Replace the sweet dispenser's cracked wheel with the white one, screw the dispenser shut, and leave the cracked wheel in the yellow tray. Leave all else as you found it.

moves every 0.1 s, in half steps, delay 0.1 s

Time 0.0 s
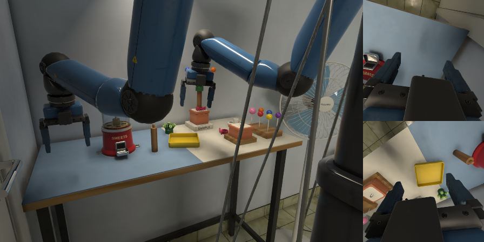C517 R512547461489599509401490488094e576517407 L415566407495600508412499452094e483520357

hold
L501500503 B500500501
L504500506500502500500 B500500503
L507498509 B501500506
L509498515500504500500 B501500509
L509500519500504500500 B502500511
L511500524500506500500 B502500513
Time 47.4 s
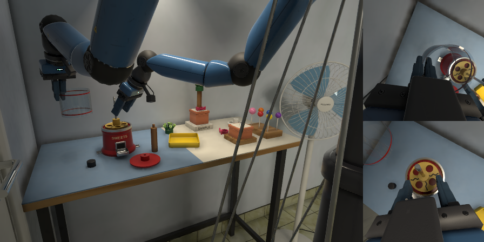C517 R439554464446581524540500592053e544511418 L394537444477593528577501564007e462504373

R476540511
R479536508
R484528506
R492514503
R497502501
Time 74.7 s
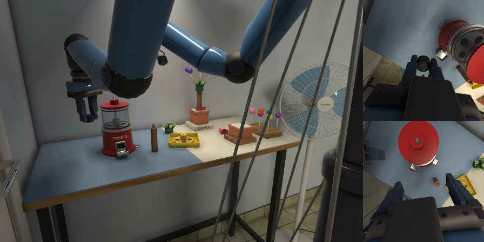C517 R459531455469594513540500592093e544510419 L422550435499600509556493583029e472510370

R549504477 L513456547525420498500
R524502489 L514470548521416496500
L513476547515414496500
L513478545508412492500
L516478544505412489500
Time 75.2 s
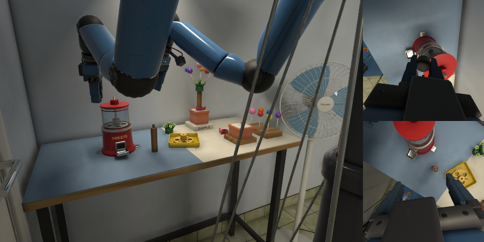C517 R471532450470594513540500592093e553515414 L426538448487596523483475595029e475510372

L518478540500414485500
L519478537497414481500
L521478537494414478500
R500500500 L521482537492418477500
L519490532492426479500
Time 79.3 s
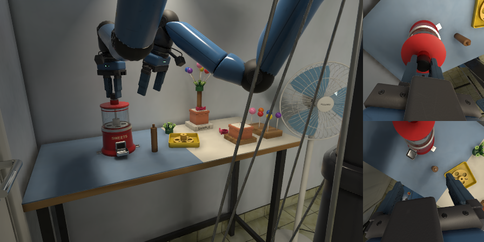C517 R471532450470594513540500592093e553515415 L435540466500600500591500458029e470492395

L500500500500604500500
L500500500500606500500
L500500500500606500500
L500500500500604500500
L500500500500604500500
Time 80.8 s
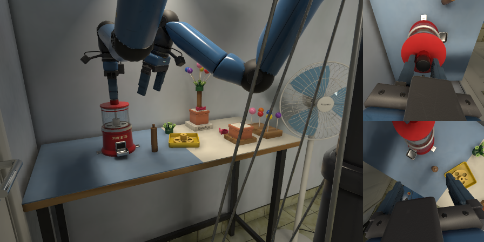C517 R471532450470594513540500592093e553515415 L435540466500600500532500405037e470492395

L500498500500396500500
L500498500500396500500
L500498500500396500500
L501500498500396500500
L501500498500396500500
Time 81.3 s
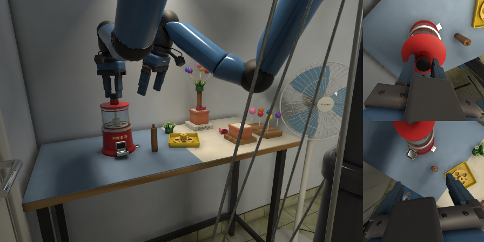C517 R471532450470594513540500592093e553515415 L434540466500600500597500477037e470492395

L500500500501396498500
L500498500501396498500
L500498500500396500500
L500498500500396500500
L502500501500396500500
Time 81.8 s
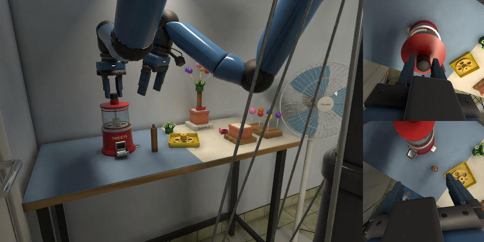C517 R471532450470594513540500592093e553515415 L434540466500600500572500569037e470492395

L500500500500396500500
L501498498500396500500
L501498498500394500500
L500500500500394500500
L500500500500396500500
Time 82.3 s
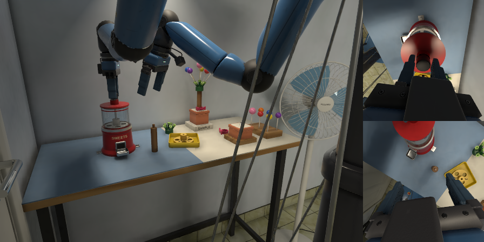C517 R471532450470594513540500592093e553515415 L434540466500600500479500598037e470492395

L500498500500396500500
L500498500500396500500
L500498500500396500500
L501500498500402500484
L501500498500434500500
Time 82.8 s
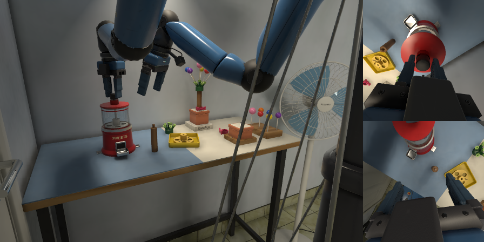C517 R471532450470594513540500592093e553515415 L434539466500600500406500535037e470492395

L500500500500468500500
L500498500500486500500
hold
hold
hold
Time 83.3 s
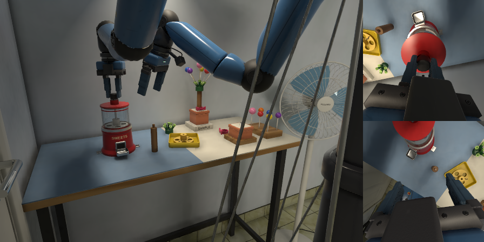C517 R471532450470594513540500592093e553515415 L435540466500600500400500502029e470492395

hold
L500498500500546500490
L500498500500590500500
L500500500500604500500
L500500500500604500500
L500498500500604500500
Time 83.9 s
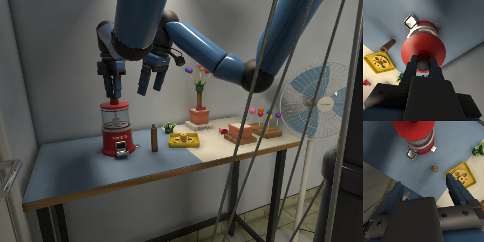C517 R471532450470594513540500592093e553515415 L434540466500600500415500553028e470492395

L500498500500604500500
L500498500500604500500
L500498500500604500500
L500498500500604500500
L500498500500606500500
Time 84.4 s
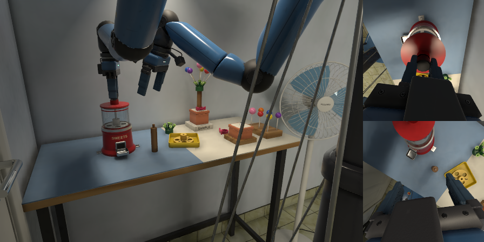C517 R471532450470594513540500592093e553515415 L434540466500600500499500600028e470492395

L500498500500606500500
L501498498500604500500
L501500498500604500500
L501500498500604500500
L501498498500604500500
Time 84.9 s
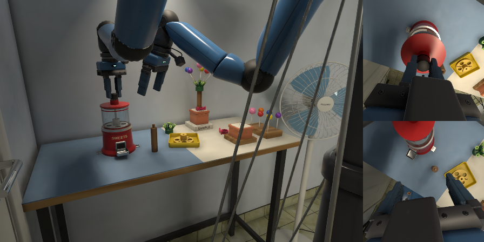C517 R471532450470594513540500592093e553515415 L434540466500600500584500554028e470492395

L501498498500604500500
L501498498500604500500
L501498498500606500500
L501498498500606500500
L500498500500604500500
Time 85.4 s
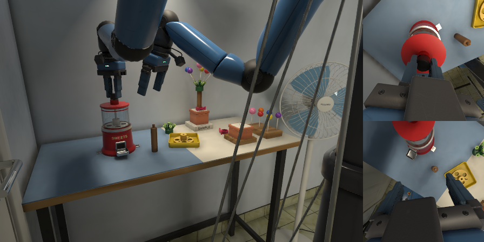C517 R471532450470594513540500592093e553515415 L435540466500600500590500457028e470492395

L498498499500604500500
L498498499500604500500
L498500499500604500500
L498500499500604500500
L498500499500604500500
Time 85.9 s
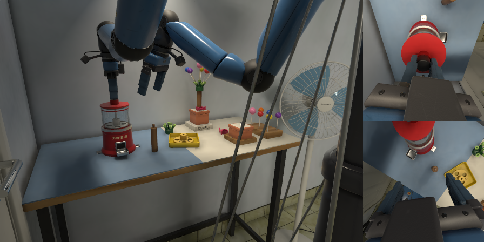C517 R471532450470594513540500592093e553515415 L435540466500600500513500401028e470492395

L498500499500600500510
L498498499499568502508
hold
L500498500500468500500
L500498500500418500500
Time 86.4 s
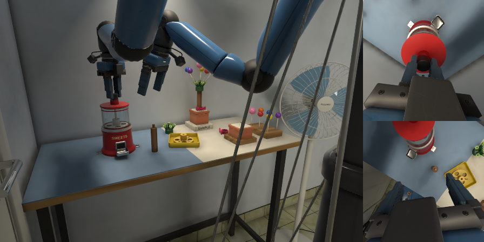C517 R471532450470594513540500592093e553515415 L435540466500600500445500416028e470492395

L500500500500398500500
L500500500500396500500
L501500498498396499500
L501500498498396499500
L500500500500396500500
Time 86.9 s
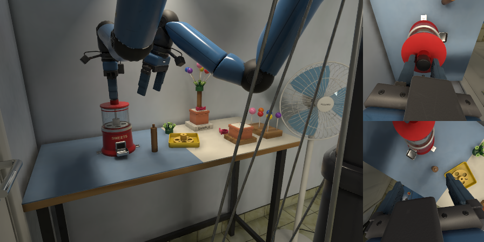C517 R471532450470594513540500592093e553515415 L434540466500600500532500405036e470492395

L500498500500396500500
L500498500500396500500
L500500500500396500500
L502500501500396500500
L503500499500396500500
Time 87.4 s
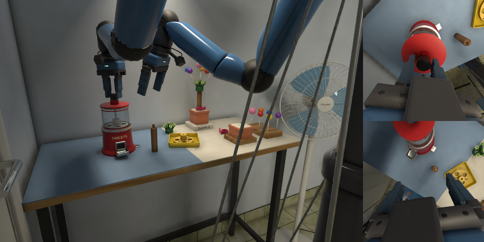C517 R471532450470594513540500592093e553515415 L434540466500600500597500476036e470492395

L501498498500396500500
L500498500500396500500
L500500500500396500500
L500500500500394500500
L500500500500396500500
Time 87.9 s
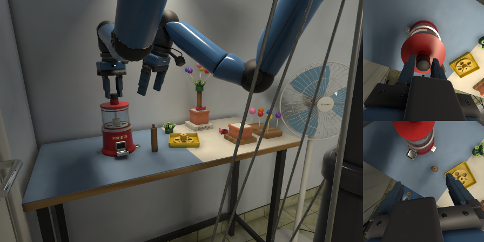C517 R471532450470594513540500592093e553515415 L434540466500600500572500570036e470492395

L500498500500396500500
L500498500500396500500
L500500500500396500500
L501500498500396500500
L501498498500396500500
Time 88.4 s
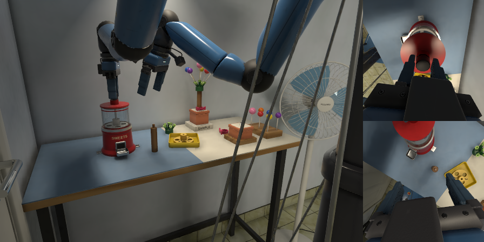C517 R471532450470594513540500592093e553515415 L434540466500600500480500598036e470492395

L500498500500396500500
L500500500500396500500
L500500500502396501500
L500500500502402501484
L500498500500432500500
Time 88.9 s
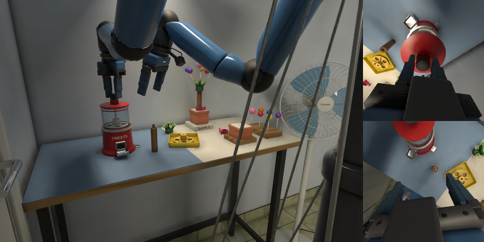C517 R471532450470594513540500592093e553515415 L434540466500600500406500535036e470492395

L501498498500466500500
L501500498500488500500
hold
L500500500
hold
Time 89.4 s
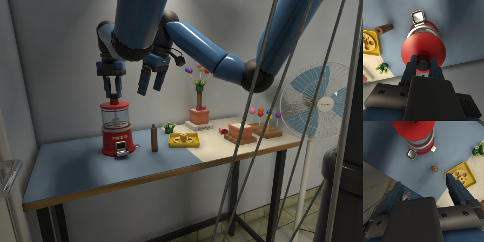C517 R471532450470594513540500592093e553515415 L435540466500600500400500502029e470492395

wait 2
L500500500500544500500
L500500500500588500500
L500500500500604500500
L500500500500604500500
L500500500500604500500
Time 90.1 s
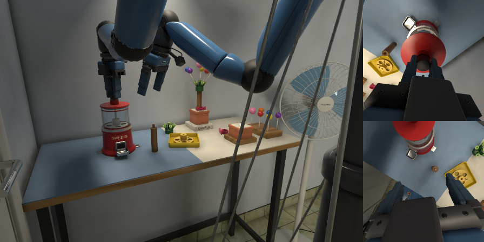C517 R471532450470594513540500592093e553515415 L434540466500600500421500561029e470492395

L500500500500604500500
L500500500500604500500
L500500500500604500500
L500500500500604500500
L500500500500604500500
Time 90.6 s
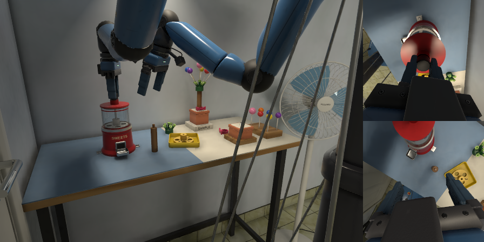C517 R471532450470594513540500592093e553515415 L434540466500600500509500600029e470492395

L500500500500606500500
L500500500500606500500
L501500498500604500500
L501500498500604500500
L501500498500604500500
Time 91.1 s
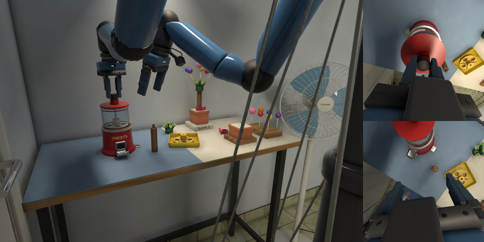C517 R471532450470594513540500592093e553515415 L434540466500600500589500545029e470492395

L501500498500604500500
L501500498500604500500
L500500500500604500500
L500500500500604500500
L500500500500604500500
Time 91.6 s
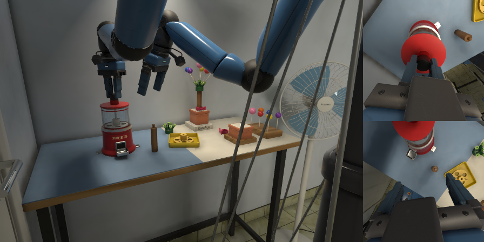C517 R471532450470594513540500592093e553515415 L435540466500600500586500449029e470492395

L498500499500604500500
L498500499500604500500
L498500499500604500500
L498500499500604500500
L500500500500606500500
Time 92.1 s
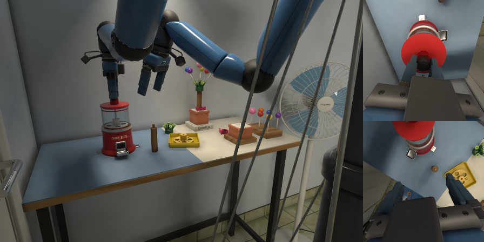C517 R471532450470594513540500592093e553515415 L435540466500600500503500400029e470492395

L500500500500600500510
L500500500500568500507
hold
L500500500500468500500
L500500500500418500500
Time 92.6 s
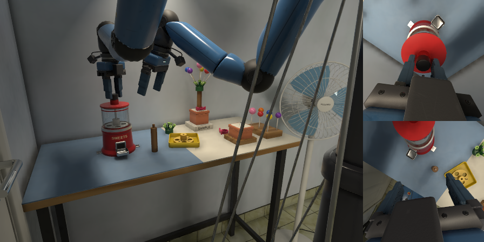C517 R471532450470594513540500592093e553515415 L435540466500600500449500414036e470492395

L500500500500398500500
L500500500500396500500
L501498498500396500500
L501498498500396500500
L500500500500396500500
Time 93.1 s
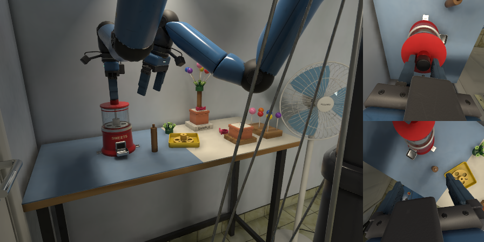C517 R471532450470594513540500592093e553515415 L434540466500600500542500409036e470492395

L500500500498396499500
L500500500500396500500
L500498500500396500500
L500498500500394500500
L500498500500396500500
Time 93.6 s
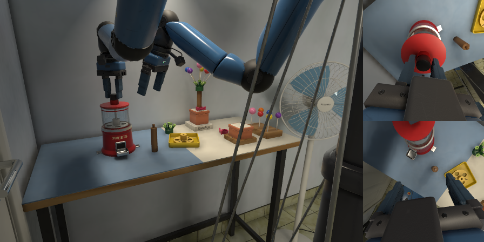C517 R471532450470594513540500592093e553515415 L434540466500600500599500486036e470492395

L501500498500396500500
L501500498500396500500
L500500500500396500500
L500500500500396500500
L500498500500396500500
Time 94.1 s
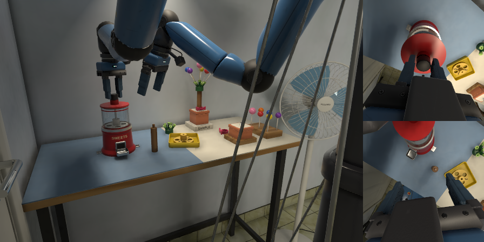C517 R471532450470594513540500592093e553515415 L434540466500600500564500576036e470492395

L500498500500396500500
L500498500500396500500
L503500499500396500500
L503500499502396501500
L500500500502396501500
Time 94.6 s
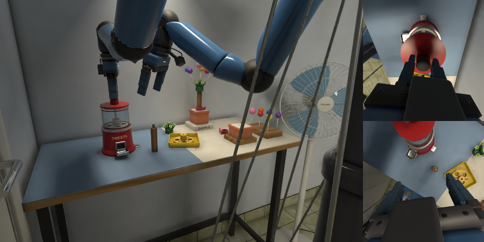C517 R471532450470594513540500592093e553515415 L435540466500600500470500595036e470492395

L500500500500396500500
L500500500500396500500
L500498500500396500500
L500498500500402500484
L500500500500432500500
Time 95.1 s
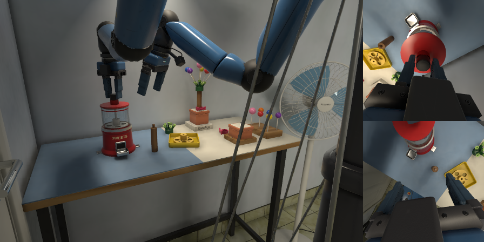C517 R471532450470594513540500592093e553515415 L434540466500600500404500526036e470492395

L501500498500466500500
L501498498500488500500
hold
L500500500500500500500
hold
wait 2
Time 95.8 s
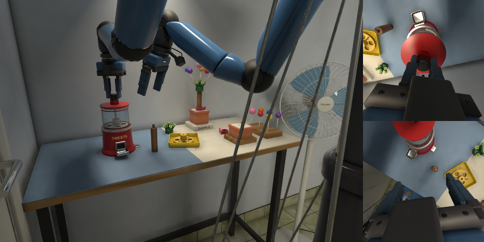C517 R471532450470594513540500592093e553515415 L435540466500600500400500502029e470492395

L500500500500544500500
L500500500500590500500
L500500500500604500500
L500500500500604500500
L500500500500604500500
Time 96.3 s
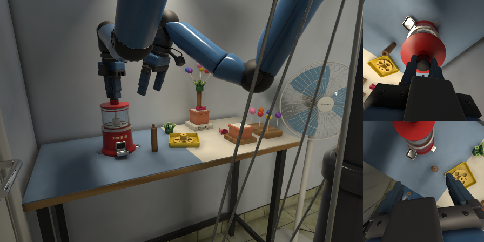C517 R471532450470594513540500592093e553515415 L434540466500600500421500561029e470492395

L500500500500604500500
L500500500500604500500
L500500500500604500500
L500500500500604500500
L500500500500604500500
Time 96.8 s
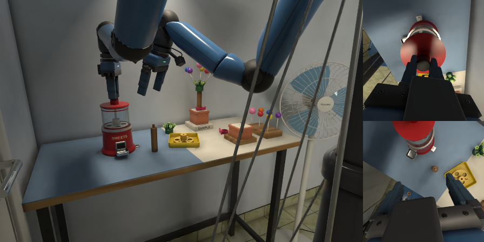C517 R471532450470594513540500592093e553515415 L434540466500600500510500600029e470492395

L500500500500604500500
L500500500500604500500
L500500500500604500500
L500500500500606500500
L500500500500606500500
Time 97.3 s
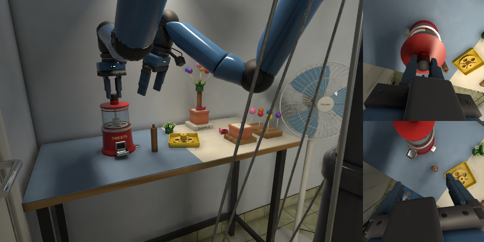C517 R471532450470594513540500592093e553515415 L434540466500600500589500545029e470492395

L500500500500604500500
L500500500500604500500
L500500500500604500500
L500500500500604500500
L500500500500604500500
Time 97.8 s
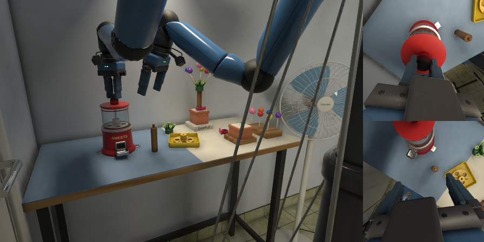C517 R471532450470594513540500592093e553515415 L435540466500600500586500449029e470492395

L500500500500604500500
L500500500500606500500
L500500500500606500500
L500500500500604500500
L500500500500604500500
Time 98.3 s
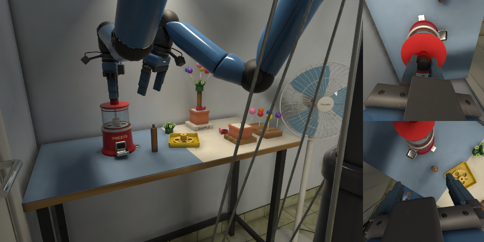C517 R471532450470594513540500592093e553515415 L435540466500600500502500400029e470492395

L500500500500598500510
L500500500500568500507
hold
L500500500500470500500
L500500500500422500500
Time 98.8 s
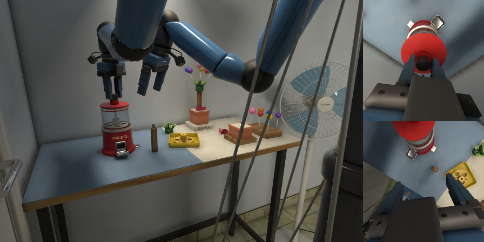C517 R471532450470594513540500592093e553515415 L435540466500600500449500414036e470492395

L500498500500402500500
L500498500500398500500
L501498498500398500500
L501500498500400500500
L500500500500400500500
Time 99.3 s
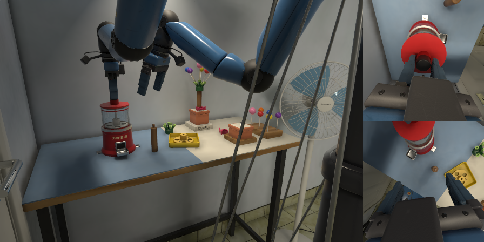C517 R471532450470594513540500592093e553515415 L435540466500600500539500408036e470492395

L500500500500400500500
L500498500500398500500
L500500500500398500500
L500500500500400500500
L501498498500400500500
